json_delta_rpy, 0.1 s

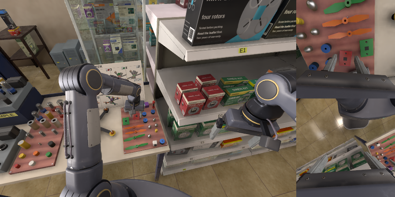R 307 -205 305, 0 0 -100, 0 100 0, 110. L 521 207 32, 0 0 -100, -17 99 -1, 52. Base. Camera 51 18 701, 68 16 -72, 23 -97 0

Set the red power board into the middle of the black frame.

{"left": {"position": {"x": 0.7, "y": -0.4, "z": -3.3}, "rotation": {"roll": 0.5, "pitch": 0.1, "yaw": 0.5}}}
